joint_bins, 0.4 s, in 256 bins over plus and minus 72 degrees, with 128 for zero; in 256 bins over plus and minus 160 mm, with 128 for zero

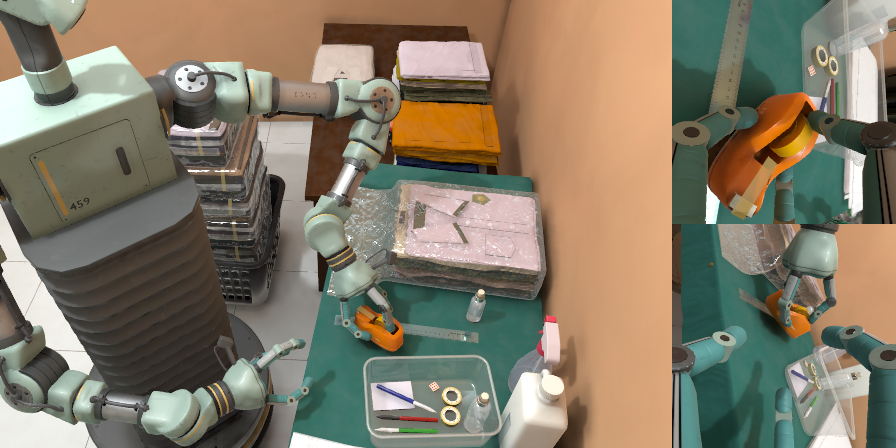R joints 27 8 -49 78 114 -54 -5, 433 178 77, 0 99 -17, 87 9 49, 77, tips 0 -47 147, 40 23 147, -41 23 147. L joints 66 69 -116 123 9 -69 -52, 462 370 60, 76 8 -64, 64 7 76, 52, tips 0 32 145, 31 -17 146, -30 -17 146. Torso joints 384. Camera 938 -85 1101, -55 39 -74, 58 81 0

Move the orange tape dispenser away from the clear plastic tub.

128 128 128 128 128 128 128 139 128 128 128 128 128 128 128 128 128 133 138 122 121 96 178 103 67 128 128 128 127 127 127 128 128 128 128
